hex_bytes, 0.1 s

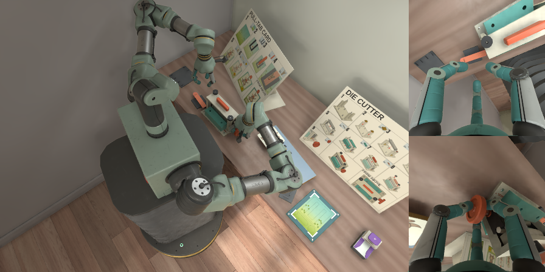R 152 1071 627, -17 96 21, -59 -27 76, 20, tips 0 -16 145, 17 10 147, -16 9 147. L -8 928 816, 0 100 0, 65 -1 -76, 39, tips 0 27 147, 24 -14 146, -24 -14 147. Base. Camera 1110, -1 87 49, 100 1 0

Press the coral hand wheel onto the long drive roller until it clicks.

80180F805800800800F57800800800800800800800800800800800800800800800B94800800800800800800800800800800800800
